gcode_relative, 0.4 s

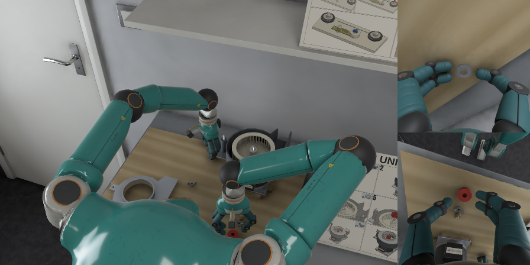R 281 -80 69, -1 1 -100, -33 94 1, 43, tips 0 -31 145, 12 30 147, -12 30 147. L 591 119 14, 0 0 -100, 71 71 0, 39, tips 0 29 129, 12 -27 130, -12 -28 130. Base. Camera -441 -353 1207, 64 32 -70, 39 -92 -6

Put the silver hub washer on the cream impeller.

T1 G91 G1 X0.0 Y0.0 Z0.0 A0.0 B0.0 C0.0 S43.4
T2 G91 G1 X0.0 Y0.1 Z-0.7 A0.0 B0.0 C0.0 S30.0
T2 M100 (thumb) 0.0 -6.1 0.1
T2 M100 (index) 0.0 5.1 -0.2
T2 M100 (middle) 0.0 5.1 -0.2
